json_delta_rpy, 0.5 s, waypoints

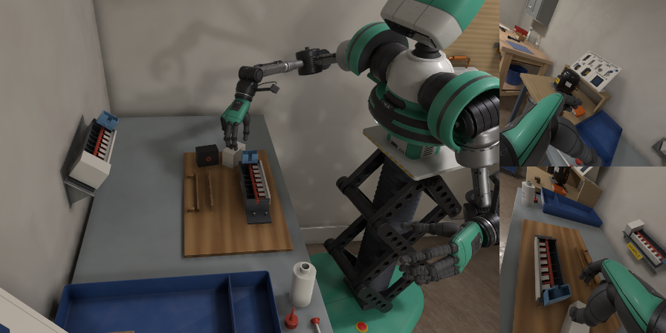R 474 -230 128, -5 11 -99, 80 60 3, 54, tips 15 12 124, 23 81 125, 6 82 125, -10 40 66, -22 40 59. L 377 454 295, 76 -56 -32, -62 -78 -11, 96, tips 15 12 123, 21 -106 124, 4 -106 125, -13 -107 122, -28 -104 102. Base. Camera 878 880 866, -30 -76 -58, -94 34 5

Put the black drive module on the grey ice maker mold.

{"right": {"position": {"x": 22.6, "y": -19.9, "z": 0.7}, "rotation": {"roll": 4.2, "pitch": 2.8, "yaw": -32.8}, "grip": 0.56, "thumb": {"thumb_x": 0.1, "thumb_y": 0.1, "thumb_z": 0.0}, "index": {"index_x": 0.0, "index_y": 0.2, "index_z": 0.0}, "middle": {"middle_x": 0.0, "middle_y": 0.1, "middle_z": 0.0}, "ring": {"ring_x": 0.0, "ring_y": -0.2, "ring_z": 0.3}, "little": {"little_x": 1.0, "little_y": -1.0, "little_z": 1.0}}, "left": {"position": {"x": -0.1, "y": 0.0, "z": 0.0}}, "base": {"forward": 0.0, "left": 0.2, "turn_left": 0.0}}
